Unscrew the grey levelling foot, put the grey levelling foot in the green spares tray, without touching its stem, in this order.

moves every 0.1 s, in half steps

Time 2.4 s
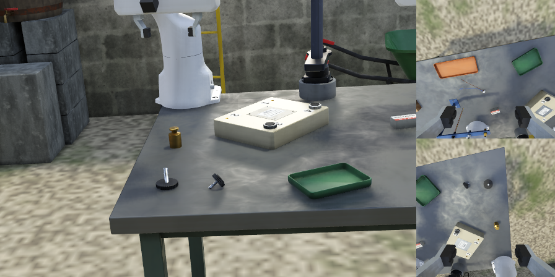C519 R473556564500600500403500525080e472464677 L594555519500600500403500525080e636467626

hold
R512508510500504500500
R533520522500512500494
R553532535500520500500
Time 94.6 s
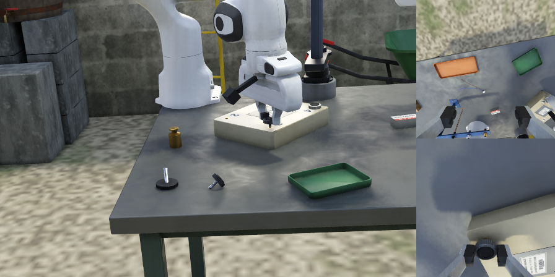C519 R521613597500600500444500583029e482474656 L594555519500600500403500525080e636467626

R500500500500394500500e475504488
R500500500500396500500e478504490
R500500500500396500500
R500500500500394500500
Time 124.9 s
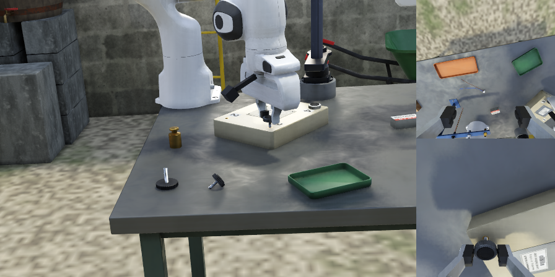C519 R521612597500600500462500592030e482473657 L594555519500600500403500525080e636467626

R500500500500512500495
R500500500500502500500
hold
hold
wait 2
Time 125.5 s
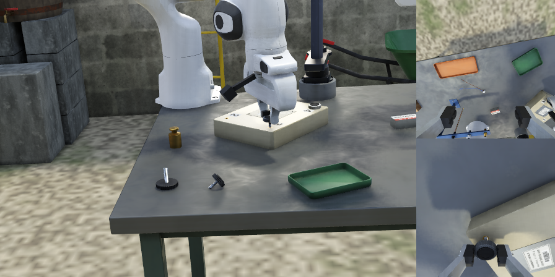C519 R521612597500600500467500594029e482473657 L594555519500600500403500525080e636467626

R500500500500454500500
R500500500500408500500e479504488
R500502500500394500500
R500502500500394500500
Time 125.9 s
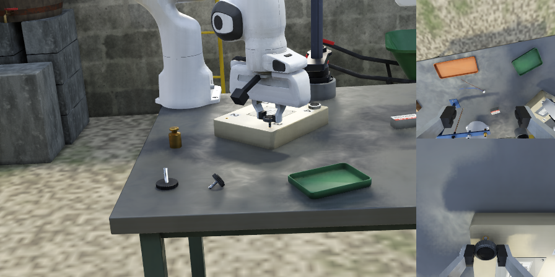C519 R521612597500600500422500562029e478474655 L594555520500600500403500525080e636467626

R500502500500394500500
R500502500500394500500
R500502500500394500500
R500502500498396500500
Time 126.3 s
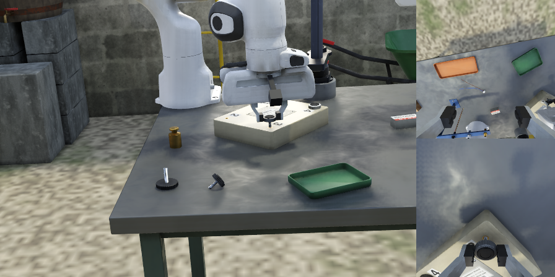C519 R521612597500600501401500483029e474474654 L594555519500600500403500525080e636467626

R500502500498396500500
R500502500500394500500e469508486
R500502500500394500500
R500502500500394500500
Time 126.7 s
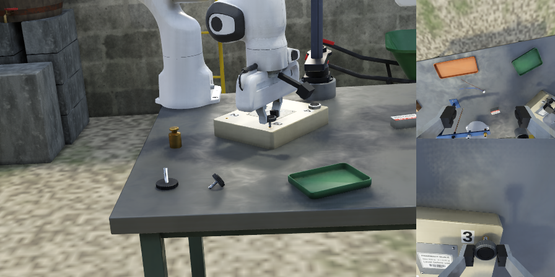C519 R521612597500600500446500416029e468476651 L594555520500600500403500525080e636467626

R500502500500394500500
R500502500500396500500
R500502500500396500500
R500502498500394498500
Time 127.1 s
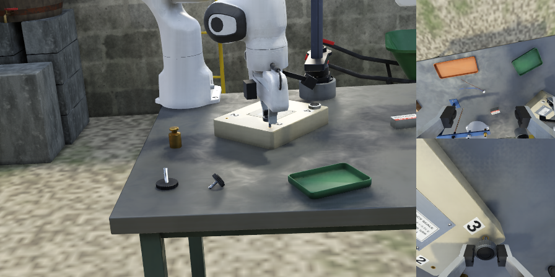C519 R521612597500600500526500404029e462478649 L594555519500600500403500525080e636467626

R500502498500394500500e461518485
R500502498500396500500
R500502498500396498500
R500502498502396500500
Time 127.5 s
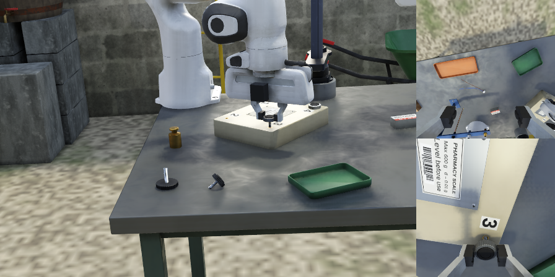C519 R521612597500600500589500455029e454482647 L594555519500600500403500525080e636467626

R500502498502394500500
R500502498500394498500
R500502498500396500500
R500502498500396500500
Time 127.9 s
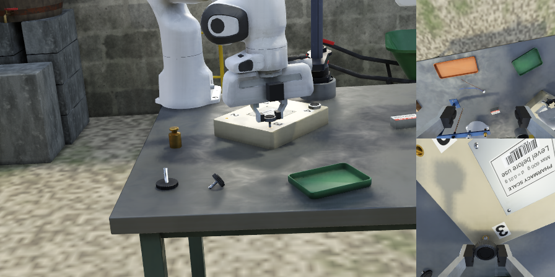C519 R521612597499600500593501536029e446486645 L594555519500600500403500525080e636467626

R500502498500394498500e461528489
R500502498500402500510e466528490
R500502498500446500509
R500502498502498500500
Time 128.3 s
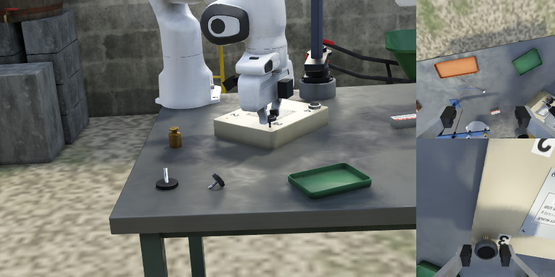C519 R521612596500600499551501586039e440491643 L594555519500600500403500525080e636467626

R500500502502550500500
R502498502500588500500
R500498502500604500500
R498500500500606500500
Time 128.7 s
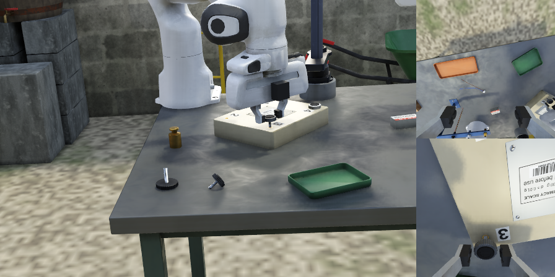C519 R521612597500600500589500545038e445487644 L594555519500600500403500525080e636467626

R500500500500604500500
R502500500500602500500
R500500500500602500500e530482509
R500500500498604500500e528484509
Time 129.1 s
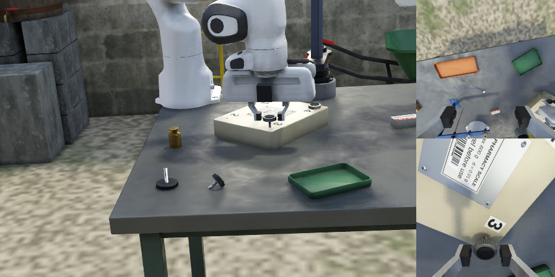C519 R521612597500600501594500465038e452482646 L594555519500600500403500525080e636467626

R500500500498604500500e530484510
R500500500500602500500
R500500500500602500500
R500500500500602500500
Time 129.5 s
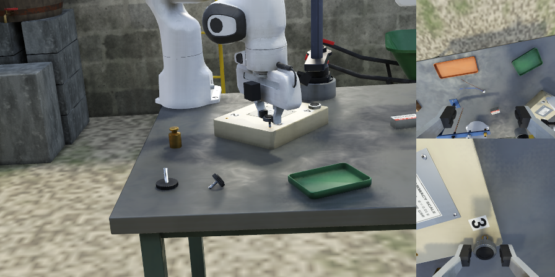C519 R521612596500600500538500408038e460479648 L594555519500600500403500525080e636467626

R500500500500602500500
R500500500500604500500
R500498500500604500500
R500498502500602500500
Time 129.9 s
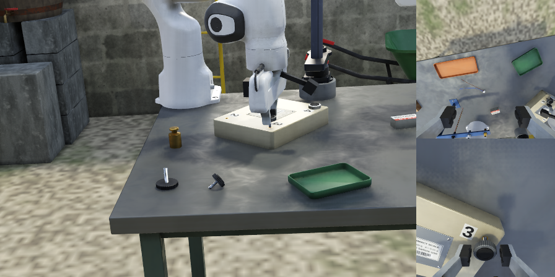C519 R521612596500600500459500409038e467476651 L594555519500600500403500525080e636467626

R500500502500602500500
R500500500500602502500
R500500498500602502500
R500500500500602500500
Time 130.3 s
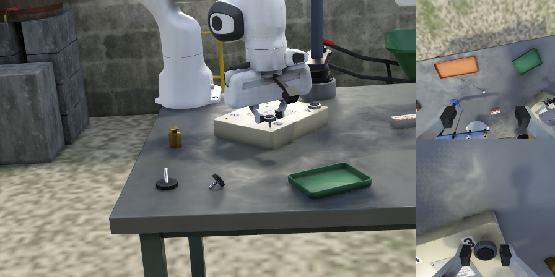C519 R521612596500600500405500467038e473475653 L594555519500600500403500525080e636467626

R500500500500602500500e516496507
R500500500500602500500e516496507
R500500500500602500500e520496508
R500498502500602502500e520496510
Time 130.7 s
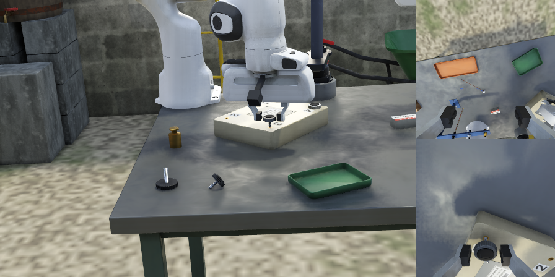C519 R521612596501600500411501546038e477474655 L594555519500600500403500525080e636467626

R500500502500604502500
R500500500500598500489
R500500500500566500500
R500500500500534500500
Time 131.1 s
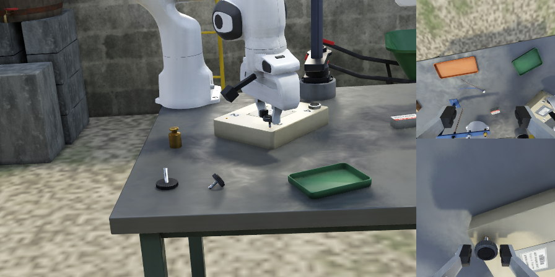C519 R521612597500600500462500592033e481473657 L594555519500600500403500525080e636467626

R500500500500512500500
R500500500500502500495
hold
hold
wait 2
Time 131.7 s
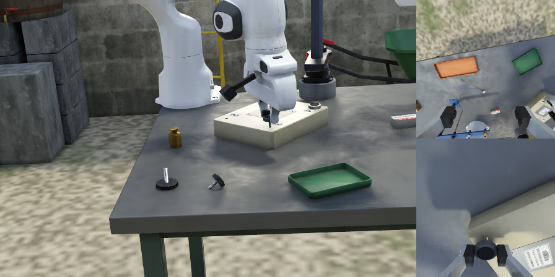C519 R521612597500600500468500595029e481473657 L594555519500600500403500525080e636467626

R500500500500456500500
R500500500500412500500
R500502500500402500500
R500502500498402500500
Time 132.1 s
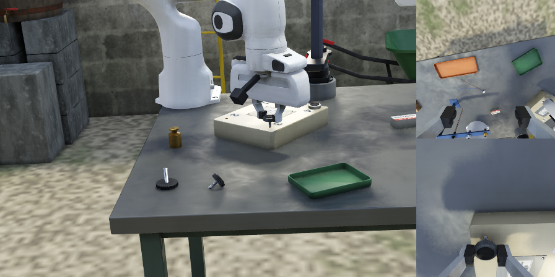C519 R521612597500600501424500565029e479473656 L594555519500600500403500525080e636467626

R500502500498402500500
R500502500500402500500
R500502500500402500500e473506487
R500502500500402500500
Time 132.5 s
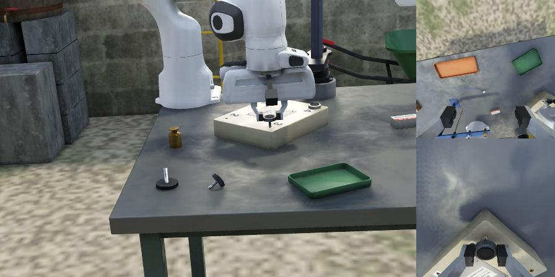C519 R521612597500600500400500492029e474474654 L594555519500600500403500525080e636467626

R500502500500402500500
R500502500500402500500
R500502500500402500500
R500502500500402500500
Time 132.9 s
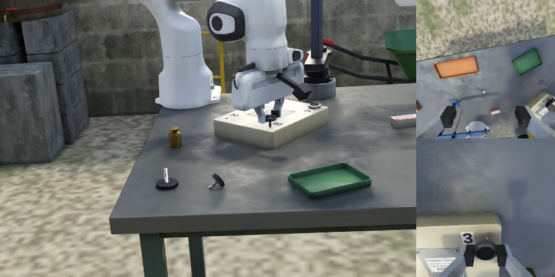C519 R521612597500600500434500424029e469476652 L594555519500600500403500525080e636467626

R500502500500404500500
R500502500500404500500
R500502500500402500500e465512486
R500502500500402498500
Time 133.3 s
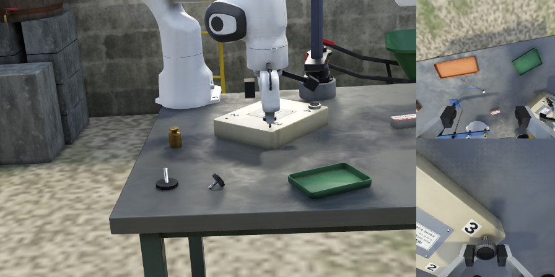C519 R521612597499600500506500400029e463478650 L594555519500600500403500525080e636467626

R500502500500402498500
R500502500500402500500
R500502498500402500500
R500502498500402500500
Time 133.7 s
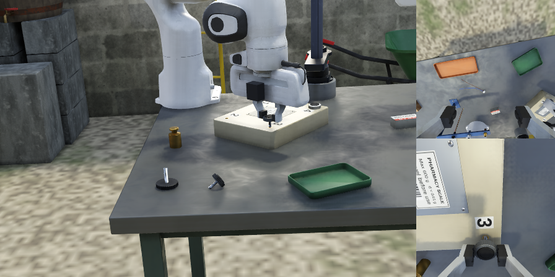C519 R521612597500600500574500433029e456480647 L594555519500600500403500525080e636467626

R500502498500402500500
R500502498502402500500
R500502498502402500500
R500502498500404500500e463524489
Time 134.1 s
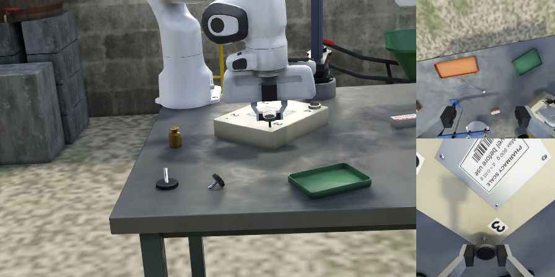C519 R521612597500600500600500505029e449484646 L594555519500600500403500525080e636467626

R500502498500404500500
R500502498500402500500
R500502498500402500500
R500502498500410500510
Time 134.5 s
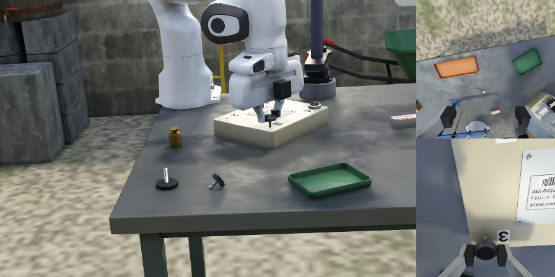C519 R521612597500600500568500573029e442489644 L594555519500600500403500525080e636467626

R500502498500450500509
R500502500500498500500
R502500502500550500500
R500498500500588500500
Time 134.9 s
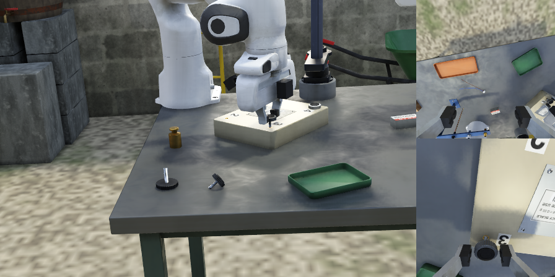C519 R521612597500600500563500577038e442489644 L594555519500600500403500525080e636467626

R500498500500604500500e524482508
R498500500500606500500
R500500500500604498500
R500500500500604500500
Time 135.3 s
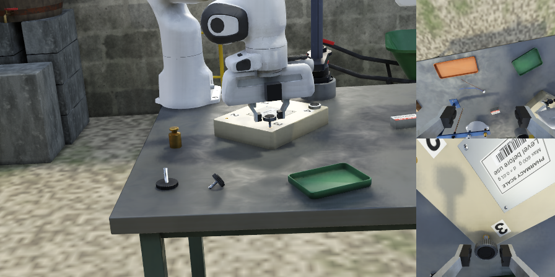C519 R521612597500600500600500507038e448485645 L594555519500600500403500525080e636467626

R500500500500604500500
R502500500500602500500
R500500500500602500500
R500500502500602500500
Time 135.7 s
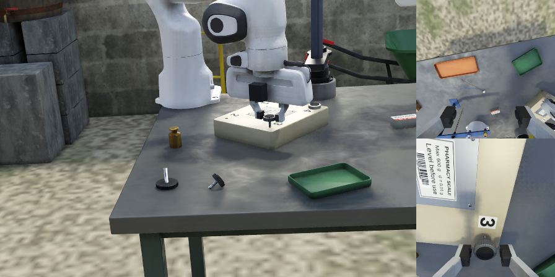C519 R521612596500600500573500432038e456481647 L594555519500600500403500525080e636467626

R500500500500602500500
R500500500500602500500e529488511
R500500500498602500500e529488511
R500500500500604502500e529488511
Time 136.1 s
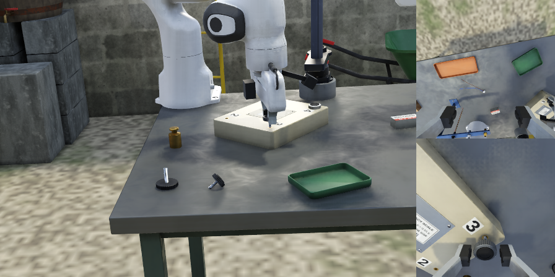C519 R521612597500600500501500400038e463478650 L594555519500600500403500525080e636467626

R500498500500604500500e529490511
R500500500500602500500
R500500502500602500500
R500500502500602500500
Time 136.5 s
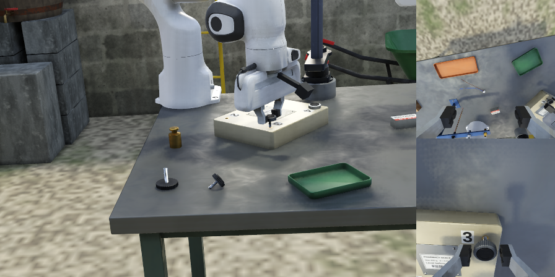C519 R521612597501600500427501431038e469475652 L594555519500600500403500525080e636467626

R500498500500602502500
R500500500500602502500
R500500500500602500500
R500500500500602500500
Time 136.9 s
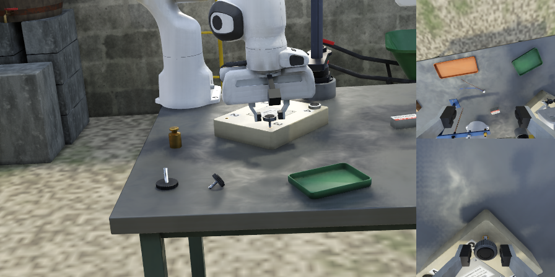C519 R521612597500600500400500506038e475474654 L594555519500600500403500525080e636467626

R500500500500602500500
R500500500500604502500
R500500500500604502500
R500498500500596500489
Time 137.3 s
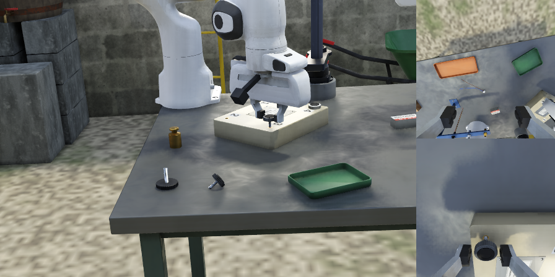C519 R521612596500600500436500577038e480473656 L594555519500600500403500525080e636467626

R500500500500566500500e505498503
R500500500500534500500
R500500500498512500500
R500500500500502500495
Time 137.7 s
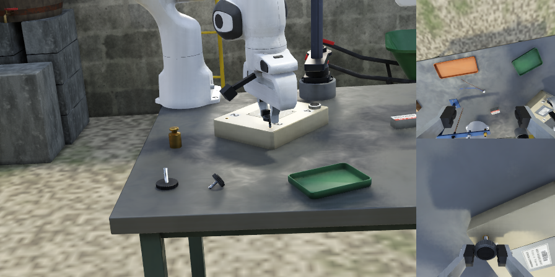C519 R521612597500600500466500594030e481473657 L594555519500600500403500525080e636467626

hold
hold
hold
hold
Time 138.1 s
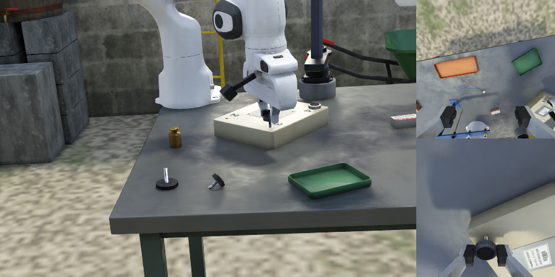C519 R521612597500600500466500594029e481473657 L594555519500600500403500525080e636467626

R500500500500458500500
R500502500500416500500
R500502500500404500500
R500502500498406500500
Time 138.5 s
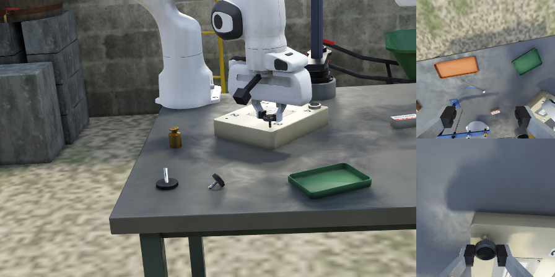C519 R521612597500600500418500558029e478473656 L594555519500600500403500525080e636467626

R500502500498406500500
R500502500500406500500
R500502500500406500500
R500502500500406500500e475506488
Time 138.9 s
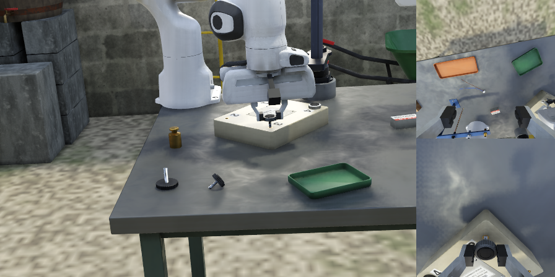C519 R521612596500600500401500487029e475474654 L594555519500600500403500525080e636467626

R500502500500406500500e473506489
R500502500500406500500e475506488
R500502500500406500500e476506490
R498502500500406500500e476508490
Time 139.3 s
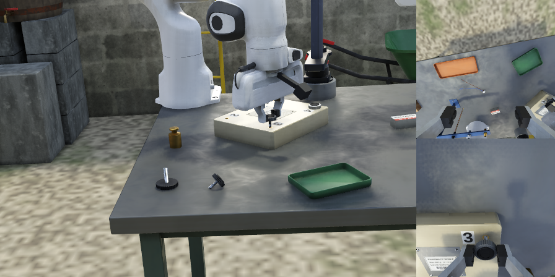C519 R521612597500600500436500423029e469475652 L594555519500600500403500525080e636467626

R498502500500406500500e474508491
R498502500500406500500
R498502500500406500500
R498502500500414500510
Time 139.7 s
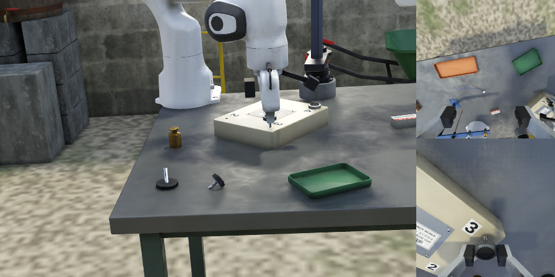C519 R521612597500600500504500400029e464477650 L594555519500600500403500525080e636467626

R498502500500452498509
R498502500500498498500
R500500500500550500500
R502498500500590500500
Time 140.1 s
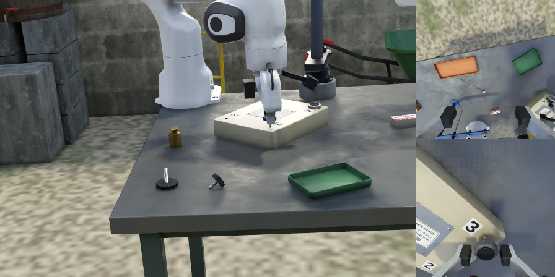C519 R521612597500600500491500400038e463477650 L594555519500600500403500525080e636467626

R502498500500604500500
R500500500500606500500
R500500500500604500500
R500500500500604500500e520494508
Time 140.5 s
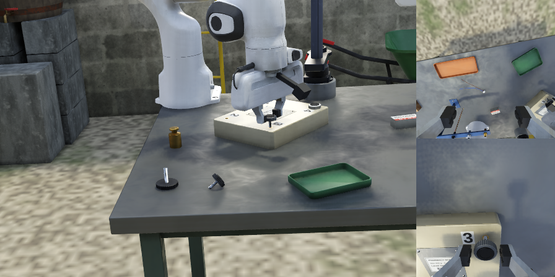C519 R521612597500600500421500439038e470475652 L594555519500600500403500525080e636467626

R500500500500604502500
R500500500500604502500
R500498500500604500500
R500498500500602500500
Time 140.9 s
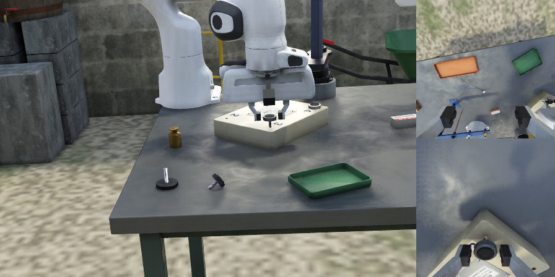C519 R521612597500600500401500517038e475474654 L594555519500600500403500525080e636467626

R500500500500602500500
R500500500500604500500
R500500500500604502500
R500500502500596502500
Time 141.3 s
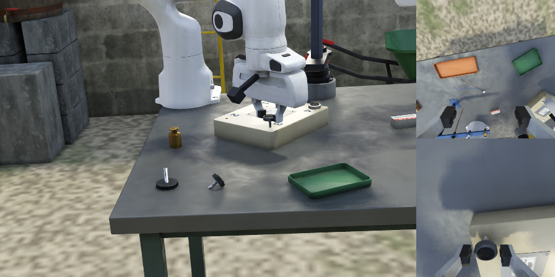C519 R521612597500600501445500583038e480473656 L594555519500600500403500525080e636467626

R500500500498558500500
R500500500
R500500500500500500500
R500500500500498500489
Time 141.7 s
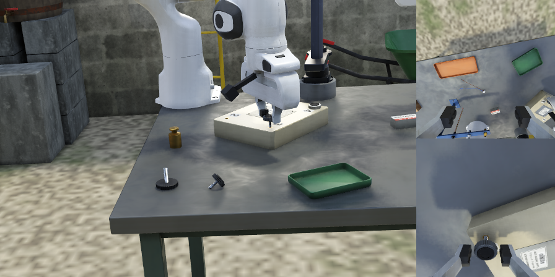C519 R521612597500600500460500591038e481473657 L594555519500600500403500525080e636467626

R500500500
hold
hold
R500500500500500500495
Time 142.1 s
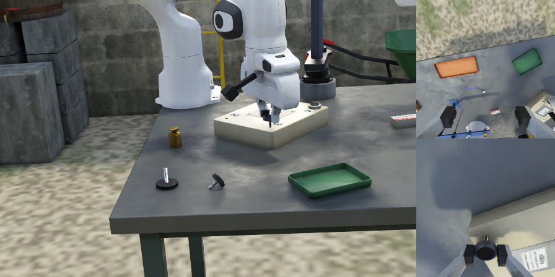C519 R521612597500600500459500591029e481473657 L594555519500600500403500525080e636467626

hold
hold
R500500500500456500500
R500502500500412500500e480504490
R500502500500400500500e475504488
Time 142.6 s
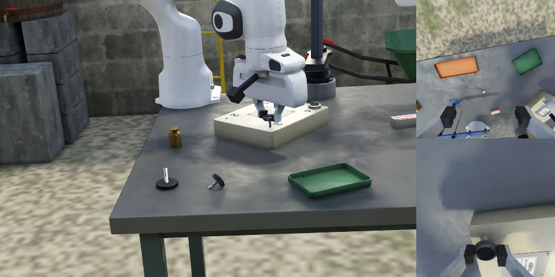C519 R521612597500600500431500572029e479473656 L594555519500600500403500525080e636467626

R500502500500402500500e480504490
R500502500500402500500e480504490
R500502500500402500500
R500502500500402500500
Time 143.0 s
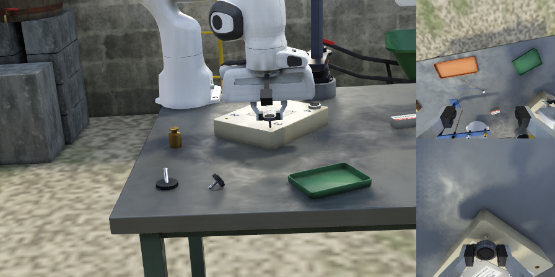C519 R521612597500600500400500503029e474474654 L594555519500600500403500525080e636467626

R500502500500402500500
R500502500500402500500
R500502500500402500500
R500502500500402500500
